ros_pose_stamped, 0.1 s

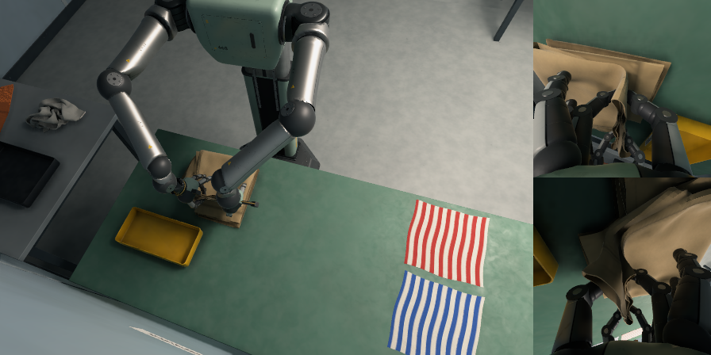R 545 -74 92, -27 21 -94, -96 0 28, 2, tips 0 -12 143, 23 78 145, 0 8 145, -23 81 144. L 543 51 91, -27 -21 -94, 96 0 -28, 1, tips 0 11 143, 23 -78 145, 0 -8 145, -23 -78 145. Base. Camera 983 436 1280, -43 -22 -88, -28 95 -10
right_pose: {position: {x: 0.5449, y: -0.0740, z: 0.0925}, orientation: {x: 0.687, y: -0.706, z: -0.171, w: 0.025}}
right_gripper: {position: 0.0016}
right_thumb: {thumb_x: 0.0000, thumb_y: -0.0116, thumb_z: 0.1433}
right_index: {index_x: 0.0230, index_y: 0.0776, index_z: 0.1448}
right_middle: {middle_x: 0.0000, middle_y: 0.0077, middle_z: 0.1447}
right_ring: {ring_x: -0.0230, ring_y: 0.0811, ring_z: 0.1441}
left_pose: {position: {x: 0.5426, y: 0.0515, z: 0.0906}, orientation: {x: -0.687, y: -0.705, z: 0.171, w: 0.026}}
left_gripper: {position: 0.0014}
left_thumb: {thumb_x: 0.0000, thumb_y: 0.0109, thumb_z: 0.1431}
left_index: {index_x: 0.0230, index_y: -0.0778, index_z: 0.1451}
left_middle: {middle_x: 0.0000, middle_y: -0.0082, middle_z: 0.1452}
left_ring: {ring_x: -0.0230, ring_y: -0.0779, ring_z: 0.1450}
base: {forward: 0.0000, left: 0.0000, turn_left: 0.000}

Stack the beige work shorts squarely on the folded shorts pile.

right_pose: {position: {x: 0.5450, y: -0.0748, z: 0.0926}, orientation: {x: 0.687, y: -0.707, z: -0.169, w: 0.025}}
right_gripper: {position: 0.0000}
right_thumb: {thumb_x: 0.0000, thumb_y: 0.0116, thumb_z: 0.1300}
right_index: {index_x: 0.0230, index_y: 0.0777, index_z: 0.1447}
right_middle: {middle_x: 0.0000, middle_y: -0.0264, middle_z: 0.1216}
right_ring: {ring_x: -0.0230, ring_y: 0.0815, ring_z: 0.1439}
left_pose: {position: {x: 0.5425, y: 0.0526, z: 0.0907}, orientation: {x: -0.687, y: -0.706, z: 0.171, w: 0.027}}
left_gripper: {position: 0.0000}
left_thumb: {thumb_x: 0.0000, thumb_y: -0.0123, thumb_z: 0.1302}
left_index: {index_x: 0.0230, index_y: -0.0781, index_z: 0.1446}
left_middle: {middle_x: 0.0000, middle_y: 0.0260, middle_z: 0.1219}
left_ring: {ring_x: -0.0230, ring_y: -0.0776, ring_z: 0.1451}
